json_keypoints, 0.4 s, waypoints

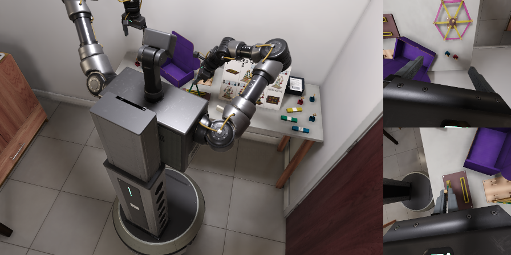R 456 32 162, -13 46 -88, 96 27 0, 6. L 487 404 270, 0 0 -100, 0 100 0, 110. Base. Camera -501 -404 1174, 54 25 -80, 47 -88 5
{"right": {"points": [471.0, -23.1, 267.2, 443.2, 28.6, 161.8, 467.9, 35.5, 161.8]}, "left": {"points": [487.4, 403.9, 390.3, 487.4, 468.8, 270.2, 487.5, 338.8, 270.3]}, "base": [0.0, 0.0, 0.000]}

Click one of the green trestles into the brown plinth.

{"right": {"points": [471.4, -22.2, 260.4, 445.8, 31.2, 155.5, 465.1, 36.6, 155.5]}, "left": {"points": [487.4, 403.9, 390.4, 487.4, 468.8, 270.3, 487.4, 338.8, 270.4]}, "base": [0.1, 0.0, 0.000]}
